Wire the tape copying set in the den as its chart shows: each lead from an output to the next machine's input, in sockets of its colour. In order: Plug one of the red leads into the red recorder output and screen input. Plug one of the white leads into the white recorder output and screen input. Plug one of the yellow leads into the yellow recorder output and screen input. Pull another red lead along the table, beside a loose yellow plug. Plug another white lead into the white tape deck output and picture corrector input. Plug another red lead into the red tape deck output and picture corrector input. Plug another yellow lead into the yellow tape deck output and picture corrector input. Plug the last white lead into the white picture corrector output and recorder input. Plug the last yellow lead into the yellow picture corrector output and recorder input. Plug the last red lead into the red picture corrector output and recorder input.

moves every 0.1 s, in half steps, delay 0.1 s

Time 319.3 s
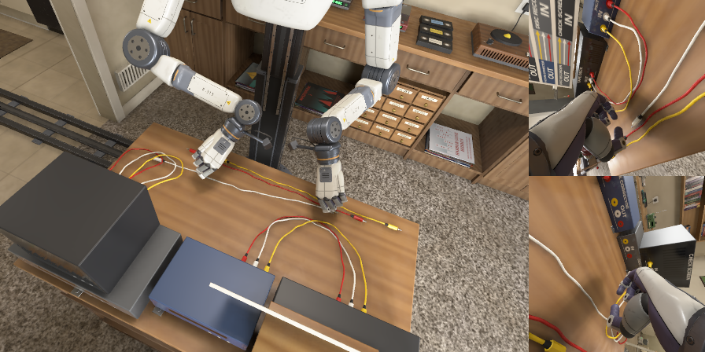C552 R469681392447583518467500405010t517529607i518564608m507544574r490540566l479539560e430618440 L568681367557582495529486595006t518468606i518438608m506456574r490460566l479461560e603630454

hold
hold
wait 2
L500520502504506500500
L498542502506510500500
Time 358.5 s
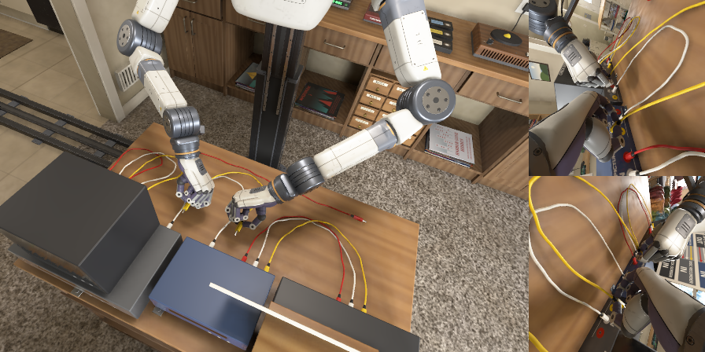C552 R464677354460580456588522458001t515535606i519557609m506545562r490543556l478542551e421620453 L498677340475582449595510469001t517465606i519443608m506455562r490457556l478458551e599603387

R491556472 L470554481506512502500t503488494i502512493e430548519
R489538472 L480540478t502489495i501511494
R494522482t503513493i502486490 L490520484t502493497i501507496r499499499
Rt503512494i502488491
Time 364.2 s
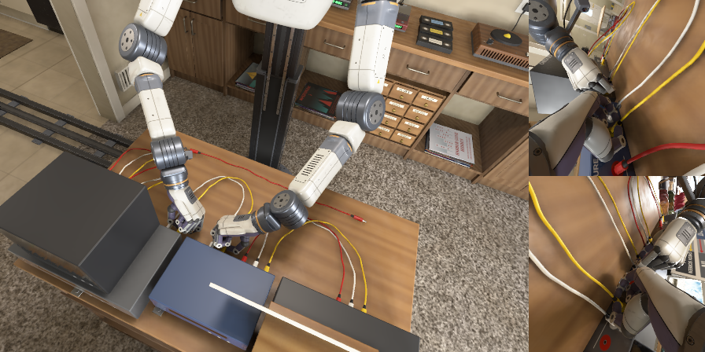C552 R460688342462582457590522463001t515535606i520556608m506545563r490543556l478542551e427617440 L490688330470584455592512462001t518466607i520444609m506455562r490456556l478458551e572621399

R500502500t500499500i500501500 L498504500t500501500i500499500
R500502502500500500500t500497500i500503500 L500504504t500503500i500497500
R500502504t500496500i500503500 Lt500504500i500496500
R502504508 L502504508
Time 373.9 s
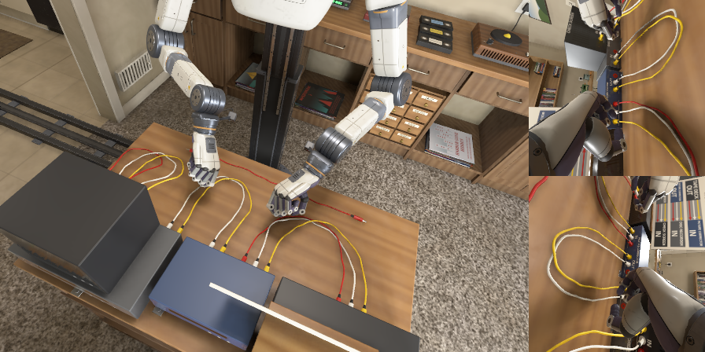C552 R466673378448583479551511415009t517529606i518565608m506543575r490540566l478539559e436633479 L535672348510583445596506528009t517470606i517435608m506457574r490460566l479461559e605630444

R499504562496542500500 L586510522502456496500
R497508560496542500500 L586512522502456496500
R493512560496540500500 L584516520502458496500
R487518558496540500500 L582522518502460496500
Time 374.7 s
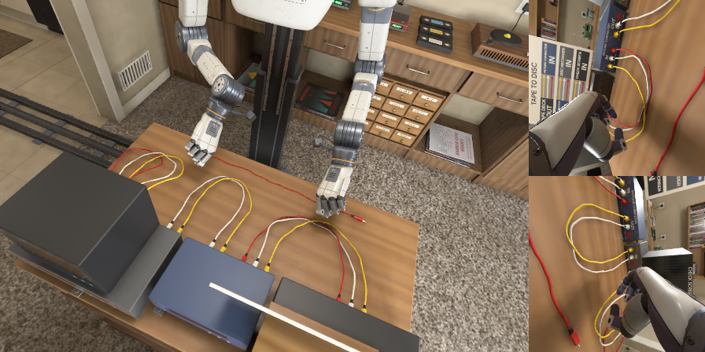C552 R462679402444583505498505400009t517529606i518565608m506543575r490540566l478539559e452635499 L569679357540584462567502574009t517470606i517435608m506457574r490460566l479461559e597631468

R483522556494542502500e502496520 L580520516502460498500e498496518
R485516554494540500500e504496520 L576514519502462496500e506494514
R493508544496532500500 L562504515502470496500e514492508
R497504532498522500500 L544502511500478498500e508496506
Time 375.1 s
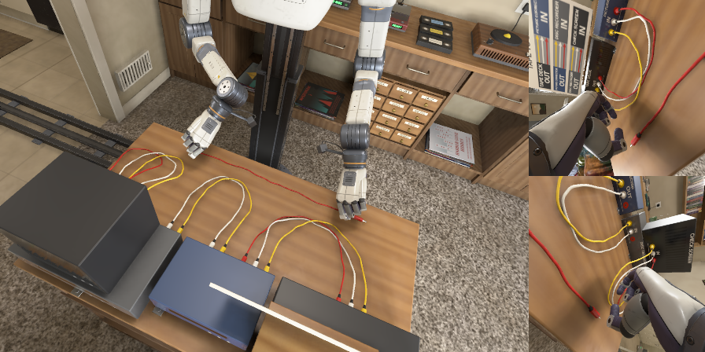C552 R458683414447583517471501404009t517529606i518565608m506543575r490540566l478539559e454634504 L585682361549583475545500589009t517470606i517435608m506457574r490460566l479461559e598629471

R500500518 L524500506500488498500
R500500506500504500500
hold
hold
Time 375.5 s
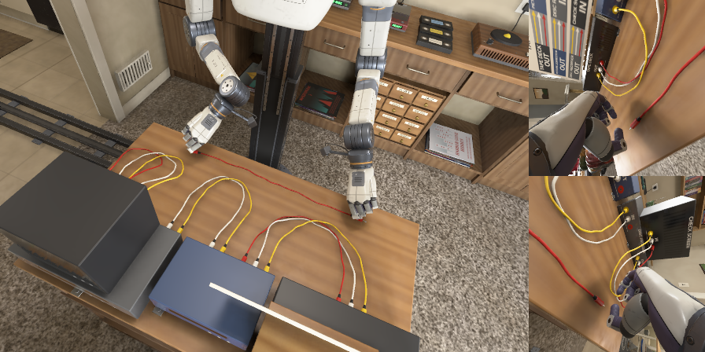C552 R458683417448583520464500407009t517529606i518565608m506543575r490540566l478539559e455634505 L589682362551583479538500592009t517470606i517435608m506457574r490460566l479461559e598629472

R500500500
hold
hold
R502516502500492500500 L498518500500504500500
R504534504500484502500 L498538500500508500500
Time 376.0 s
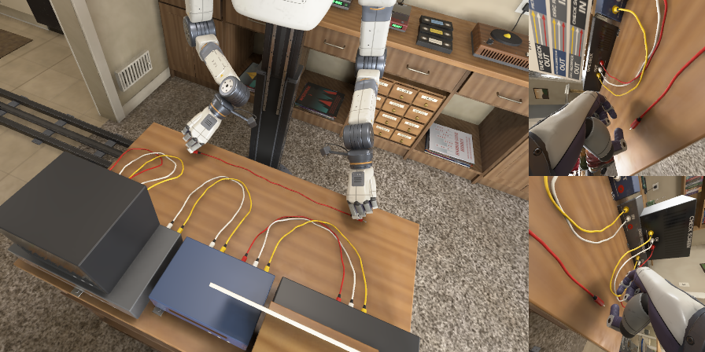C552 R458683417448583520464500407009t517529606i518565608m506543575r490540566l478539559e455634505 L589682362552583479539500592009t517470606i517435608m506457574r490460566l479461559e598629472

R504550506500482502500 L498552502500508500500
R502552504500486500500 L498554502498506500500
R502542502500492500500 L498544500
R500530500 L498532500500502500500
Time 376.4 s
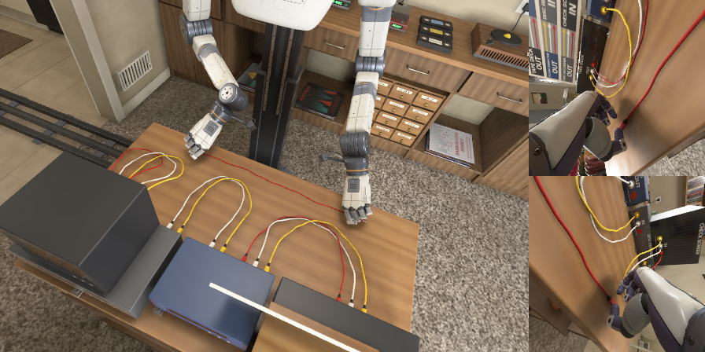C552 R459693418446583515474500403009t517529606i518565608m506543575r490540566l478539559e452633506 L589693362551583476543500590009t517470606i517435608m506457574r490460566l479461559e597630471

L500516500
R500506500
hold
hold
Rt500505500i500495500 Lt500496500i500505500
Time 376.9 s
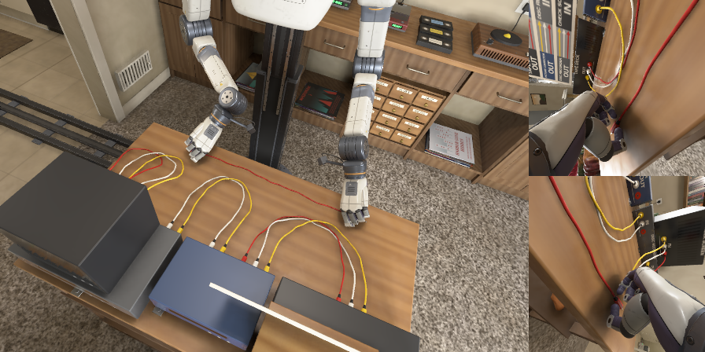C552 R459695417446583514475500403009t517529606i518564608m506543575r490540566l478539559e452634505 L589695362551583476543500590009t517470606i518435608m506457574r490460566l479461559e596630471

hold
hold
Ri500495500 Lt500498500i500505500
Rt500501500 Lt500498500i500505500
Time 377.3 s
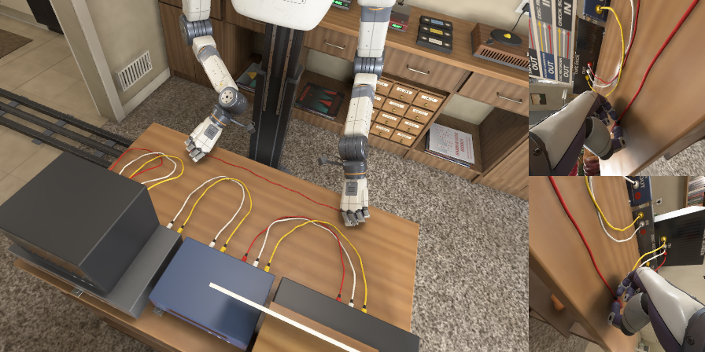C552 R459695417446583514475500403003t517534606i518561608m506543574r490540566l478539559e452634505 L589695362551583476543500590003t517467606i518439608m506457574r490460566l479461559e596630471

R500502500t500497500i500495500 Lt500502500
Rt500498500i500499500 L500502500i500501500
Rt501505497i501495497m500501498r500500499l501500499 Lt501496497i501505497m500500499r500500499l500500499
Rt501513494i502489494m501500497r500500497l501500497 Lt501488494i502511494m501500497r500500497l500500497
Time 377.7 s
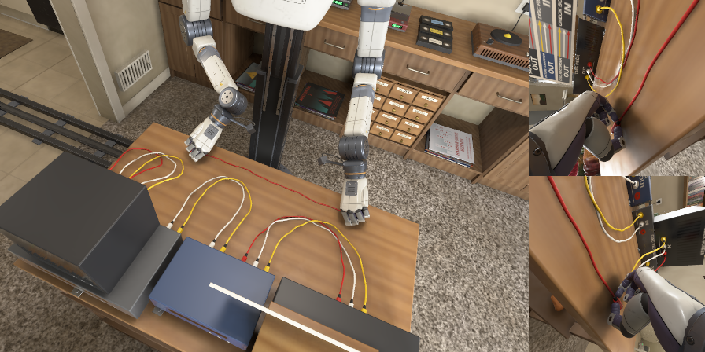C552 R459695417446583514475500403003t517532606i518558608m506543574r490540566l478539559e452634505 L588695362551583476543500590003t517468607i518442608m506457574r490460566l479461559e596630471

Rt502516492i503486492 Lt502484492i503514492l501500497
Rt501513493i502488493m500500497r500500497 Lt502487494i503512493m500500497r500500497
Rt502514492i503486492m500500497r500500497l500500498 Lt502486493i503514492m500500497r500500497l501499498
Ri501487492m500500497l500500498 Lt502486492m500500497l501499498
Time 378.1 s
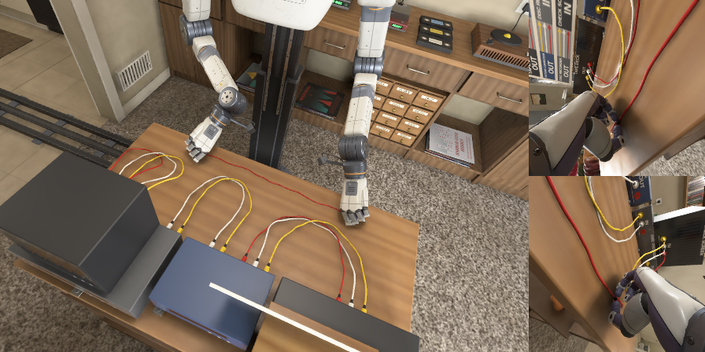C552 R459694417446583514475499403000t517535605i524556607m506543570r490540562l479540556e452634505 L588695362551583476543500590001t518466606i518443608m506457570r490460562l479461556e596630471

Rm500500497r500500497l500501498 Lt502487493i503512493m500500497r500500497l500500498
Rm500500497r500500497l501501498 Lt502486491i503514491m500500497r500500497l500500498
Lt502486492m500500497l500500498
R500498500m500500497r500501498l500501498 L500498500m500500497r500499498l500499498
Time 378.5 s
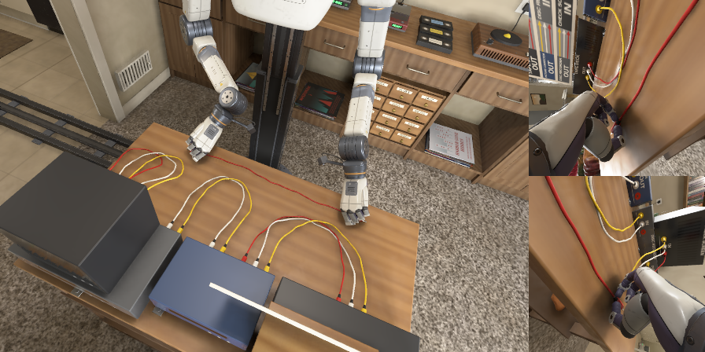C552 R459695417446583514475500403001t517534606i519557607m506543566r491540559l479540553e452634505 L588695362550583476543500590001t518466606i519443608m507457567r490460559l479460553e596630471

R506478496500494502500 L494478500500502498500m500500497r500499498l500499498
R514452490500488504500t503513493i502489494m500501497r499501498l500500498 L486452500498506496500t501488493i502512493m500499498
R518426478500482508500t502508495i501493496r499501498l500501498e488498492 L476426492496510494500t500492496i501508496m500499498r499499498l500499499
R519412464500476510500t501506497i500495497e486502480 L472412485496516490500t500494497i500506497m500499499l500499499
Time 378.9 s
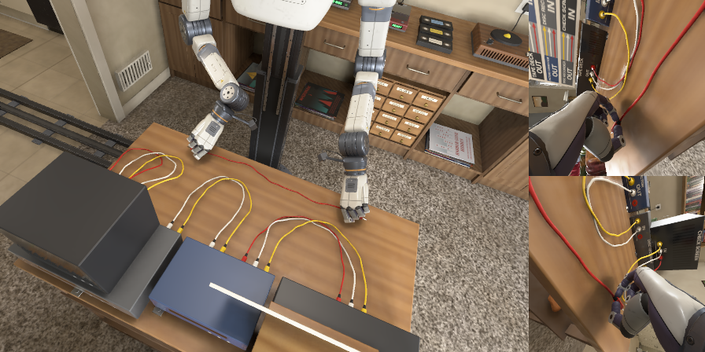C552 R461689416444582511480500402001t517534606i520557607m506544564r490541557l479541552e452633506 L587689362551582474545500589000t518465606i521443608m507456564r490459557l478459551e598630471

R515408444498470512500m500501499r500502499e479506466 L467406465496524488500m500499499r500498499
R511408430498466514500t501506497e477508454 L465408451498532486500
R509410422498462514500e471506447 L463412443498534484500i501507496r500498500
R507416422496462512500e467502445 L461416445498534484500
